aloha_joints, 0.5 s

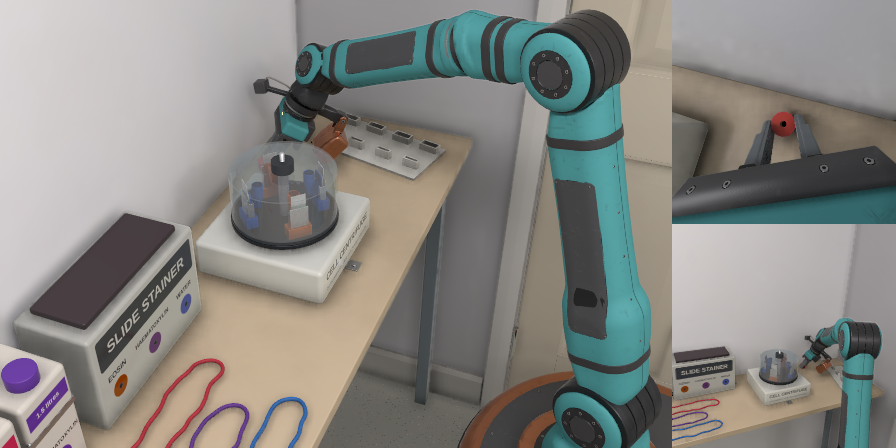R joints 36 12 104 31 49 111, 719 -378 19, 48 13 -87, 26 -96 0, 29. Camera 343 1014 943, 14 -79 -60, -99 -17 0
[0.637, 0.210, 1.808, 0.546, 0.860, 1.930, 0.27]

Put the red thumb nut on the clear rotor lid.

[0.628, 0.161, 1.739, 0.498, 0.957, 2.013, 0.00]
